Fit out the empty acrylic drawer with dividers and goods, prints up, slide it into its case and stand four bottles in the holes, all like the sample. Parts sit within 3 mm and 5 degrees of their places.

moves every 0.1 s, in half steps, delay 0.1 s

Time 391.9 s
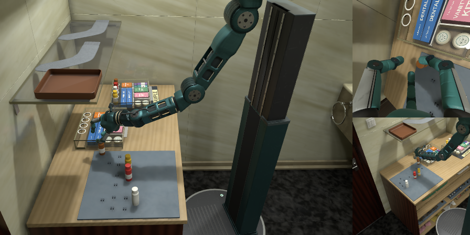C535 R417723529440579516576562480039t500472652i524514652m476514652e522657524

hold
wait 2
R500498500e507512501
Re510520501
Re513524502
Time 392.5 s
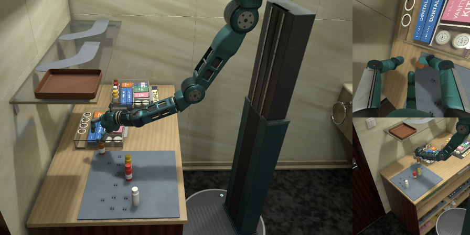C535 R417723529440579516576562479039t500472652i524514652m476514652e523658525

Re511524503
Re513528502
Re513532502
Re513534502
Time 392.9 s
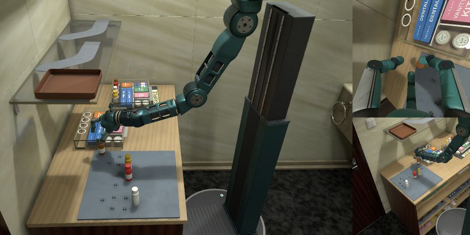C535 R417723529440579516576562480039t500472652i524514652m476514652e525663525

Re513536502
Re513538502
Re513542502
Re510544501
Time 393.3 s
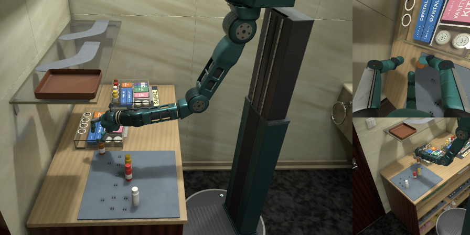C535 R417723529440579516576562480039t500472652i524514652m476514652e528670525

Re508544502
R501498502e507544501
Re505544502
Re503544501
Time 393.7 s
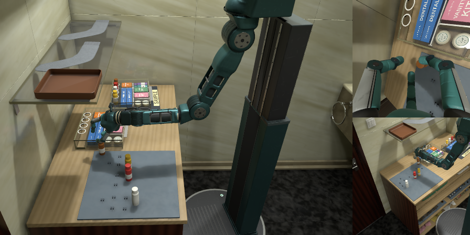C535 R417723529440579516576562480039t500472652i524514652m476514652e529680526

Re500544500
Re500544500
Re497542499
Re497540499
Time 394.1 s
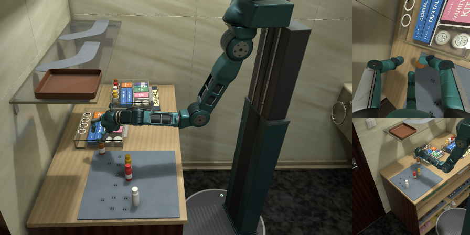C535 R417723529440579516576562480039t500472652i524514652m476514652e530689526

Re496540500
Re495540498
Re493540499
Re493540499
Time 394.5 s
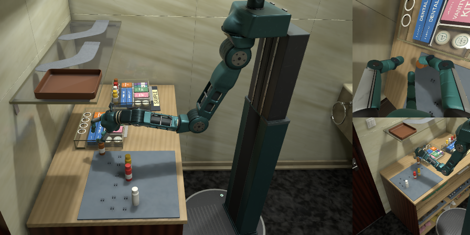C535 R417722529440579516576562480039t500472652i524514652m476514652e529697526

Re490540499
Re490538499
Re487536498
Re487536498
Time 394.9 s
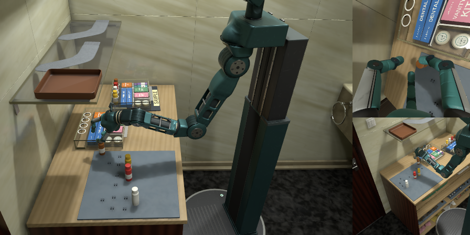C535 R417723529440579516576562480039t500472652i524514652m476514652e528706525

R500502500e487536498
Re486536499
Re485536497
Re483534498
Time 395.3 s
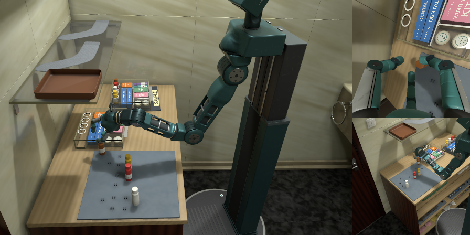C535 R417723529440579516576562480039t500472652i524514652m476514652e525713525

Re486528499
Re487522498
Re490518499
Re492516498
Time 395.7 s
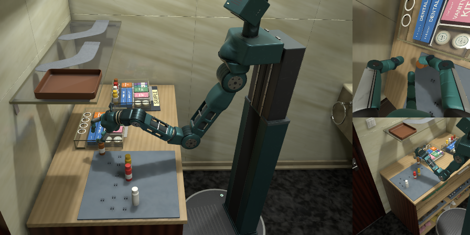C535 R417723529440579516576562480039t500472652i524514652m476514652e522720525

R500502500e493514499
Re495512498
hold
hold
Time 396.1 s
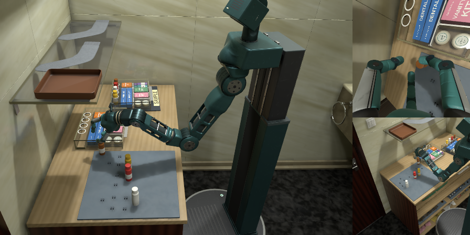C535 R417723529440578516576562480039t500472652i524514652m476514652e521723524

hold
hold
R500516500
R499528503499500498500
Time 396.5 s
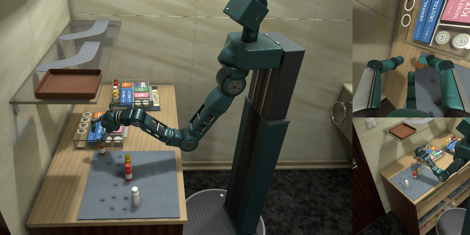C535 R417723529440578516576562480039t500472652i524514652m476514652e520723524

R499534503
R500532500
R500526500
R500518500
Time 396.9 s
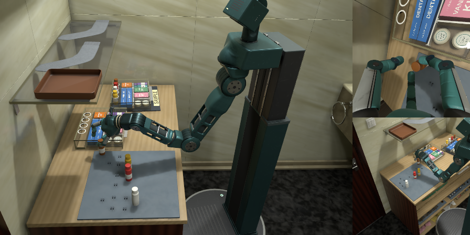C535 R417730530441579516576561480039t500472652i524514652m476514652e523724525

R500508500
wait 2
Rt500502500i498499500m502499500
Rt500505500i496498500m504498500
hold
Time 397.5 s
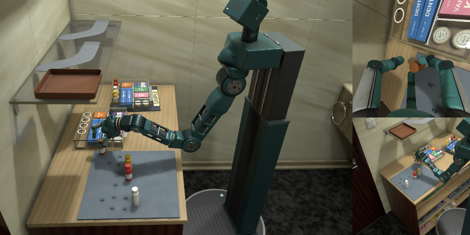C535 R417731530441579516576561480037t500473652i524514652m477513652e524724525

Rt500505500i496498500m504498500
Rt500504500i496498500m504498500
Rt500503500i496498500
Rt500502499i496498498m504498498
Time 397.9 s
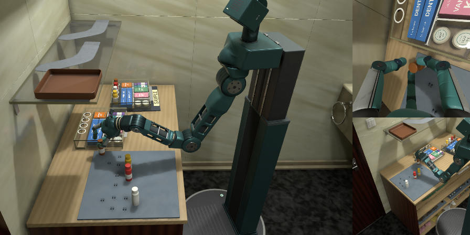C535 R417731530441579516576561480027t500479652i520511653m481511653e523724525

Rt500504498i493496496m508496496
Rt500505497i491495495m509495495
Ri492495496
hold
